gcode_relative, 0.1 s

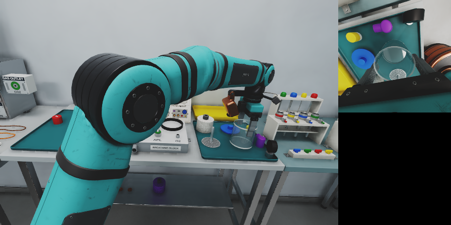R 425 -745 95, 0 0 -100, -95 30 0, 91. Camera -76 -241 436, 86 -29 -41, -30 -95 4

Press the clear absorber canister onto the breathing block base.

G91 G1 X6.9 Y11.2 Z19.9 A-0.2 B0.1 C1.0 S81.4
